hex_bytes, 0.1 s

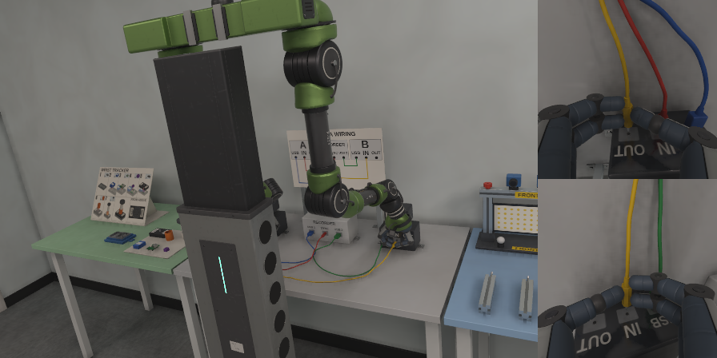R 344 791 1517, -15 95 29, -88 -26 41, 5, tips 0 -12 129, 12 10 130, -12 10 131. L -119 791 1789, 6 98 17, -79 -6 61, 5, tips 0 12 129, 12 -11 130, -12 -10 131. Base. Camera 1576, -4 29 95, 99 15 0

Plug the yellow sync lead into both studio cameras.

7E17F8809800800800FFF8008008008008008008008008007E5802806800800800FFF800800800800800800800800800800800800
